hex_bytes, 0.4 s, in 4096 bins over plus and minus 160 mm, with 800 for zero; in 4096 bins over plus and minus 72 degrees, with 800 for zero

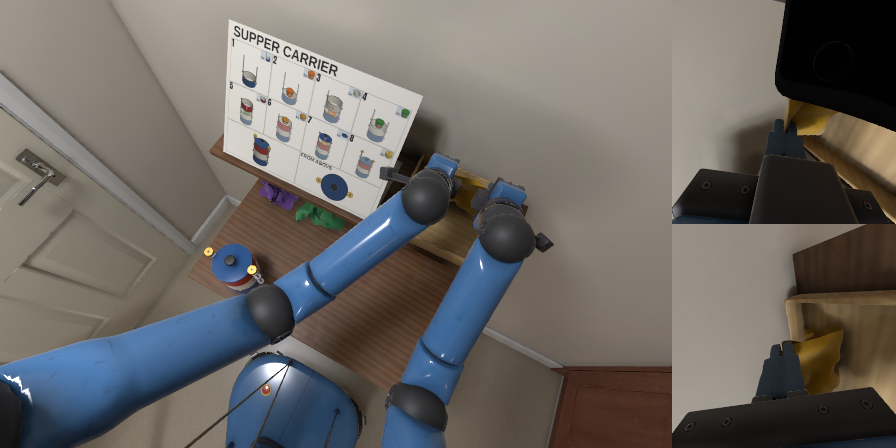R 342 597 337, 34 61 71, -28 79 -54, 3. L 238 597 392, 41 61 68, -28 79 -54, 3. Base. Camera 1037, 2 92 40, 100 -2 0

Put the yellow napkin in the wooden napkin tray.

7F89957C57B180E806F8B80A99D7C47BB7F5801F50800800800
